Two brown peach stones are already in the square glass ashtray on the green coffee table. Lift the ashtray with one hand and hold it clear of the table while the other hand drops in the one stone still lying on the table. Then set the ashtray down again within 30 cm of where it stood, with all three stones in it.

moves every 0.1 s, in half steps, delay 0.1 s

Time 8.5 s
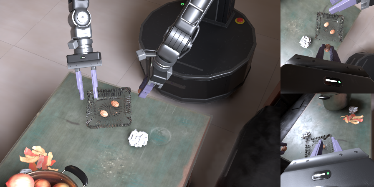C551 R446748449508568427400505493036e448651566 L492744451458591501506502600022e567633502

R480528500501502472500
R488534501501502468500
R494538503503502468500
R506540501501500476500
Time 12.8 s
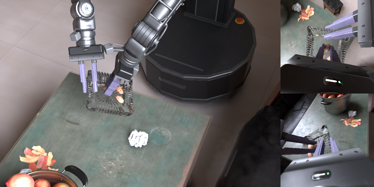C551 R449739449505568427400502495024e452640566 L463741452449586493502509600026e553641506

hold
hold
hold
R502492502 L504490502
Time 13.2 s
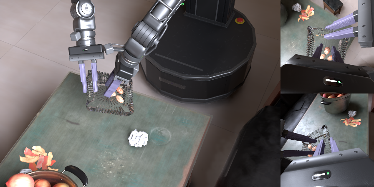C551 R449739449505568427400502495024e452640566 L463741452449586493502509600036e553641506

L510476503
R502500502 L519462504
R502514502500498496500 L526450503
R502532504 L537446504
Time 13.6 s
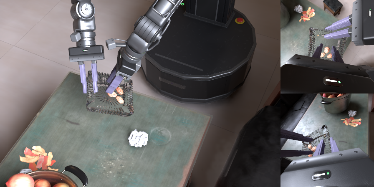C551 R449740449505568427400502495024e452641566 L465736453449586493502509600036e555637507

R502544504499500494500 L547448505
R502546504499500492500 L555456506
R498540504499500490500 L561464508
R498530504499500488500 L563472505
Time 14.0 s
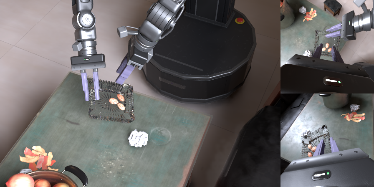C551 R449751449507568427400504494024e450650565 L476725453449586493502509600036e563625508

R498518504499500488500 L559480504
R498510502501500486500 L549486505
R498510502501500486500 L535490504
R496516502500502482500 L520494502
